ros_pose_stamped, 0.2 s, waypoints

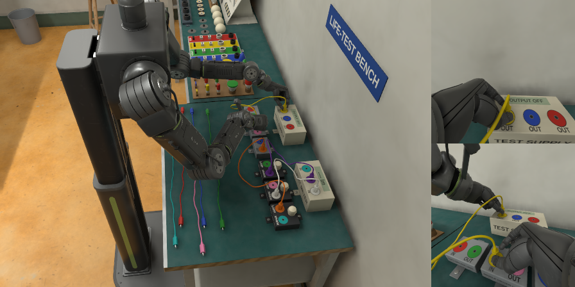R 450 182 59, 0 65 -76, 100 0 0, 8, tips 17 26 104, 14 55 105, 6 38 53, -8 36 47, -18 35 42. L 575 227 91, 22 -62 -75, -94 -34 0, 4, tips 14 -27 104, 13 -49 105, 6 -37 57, -8 -34 51, -18 -34 46. Base. Camera 157 -894 1050, 8 70 -71, 99 -12 0
right_pose: {position: {x: 0.4501, y: 0.1820, z: 0.0594}, orientation: {x: -0.663, y: -0.663, z: -0.245, w: 0.248}}
right_gripper: {position: 0.0077}
right_thumb: {thumb_x: 0.0170, thumb_y: 0.0260, thumb_z: 0.1039}
right_index: {index_x: 0.0139, index_y: 0.0549, index_z: 0.1050}
right_middle: {middle_x: 0.0056, middle_y: 0.0377, middle_z: 0.0528}
right_ring: {ring_x: -0.0084, ring_y: 0.0359, ring_z: 0.0468}
right_little: {little_x: -0.0182, little_y: 0.0351, little_z: 0.0424}
left_pose: {position: {x: 0.5750, y: 0.2273, z: 0.0909}, orientation: {x: 0.768, y: -0.537, z: 0.286, w: 0.202}}
left_gripper: {position: 0.0037}
left_thumb: {thumb_x: 0.0140, thumb_y: -0.0269, thumb_z: 0.1043}
left_index: {index_x: 0.0132, index_y: -0.0494, index_z: 0.1050}
left_middle: {middle_x: 0.0057, middle_y: -0.0369, middle_z: 0.0572}
left_ring: {ring_x: -0.0083, ring_y: -0.0342, ring_z: 0.0509}
left_little: {little_x: -0.0179, little_y: -0.0338, little_z: 0.0455}
base: {forward: 0.0000, left: 0.0000, turn_left: 0.000}

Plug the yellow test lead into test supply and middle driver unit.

right_pose: {position: {x: 0.4459, y: 0.1608, z: 0.0933}, orientation: {x: -0.664, y: -0.671, z: -0.242, w: 0.225}}
right_gripper: {position: 0.0090}
right_thumb: {thumb_x: 0.0159, thumb_y: 0.0240, thumb_z: 0.1039}
right_index: {index_x: 0.0139, index_y: 0.0557, index_z: 0.1048}
right_middle: {middle_x: 0.0056, middle_y: 0.0367, middle_z: 0.0558}
right_ring: {ring_x: -0.0088, ring_y: 0.0354, ring_z: 0.0473}
right_little: {little_x: -0.0177, little_y: 0.0344, little_z: 0.0430}
left_pose: {position: {x: 0.5733, y: 0.2304, z: 0.0958}, orientation: {x: 0.767, y: -0.537, z: 0.286, w: 0.202}}
left_gripper: {position: 0.0123}
left_thumb: {thumb_x: 0.0125, thumb_y: -0.0225, thumb_z: 0.1047}
left_index: {index_x: 0.0122, index_y: -0.0584, index_z: 0.1050}
left_middle: {middle_x: 0.0047, middle_y: -0.0363, middle_z: 0.0615}
left_ring: {ring_x: -0.0083, ring_y: -0.0334, ring_z: 0.0546}
left_little: {little_x: -0.0183, little_y: -0.0342, little_z: 0.0470}
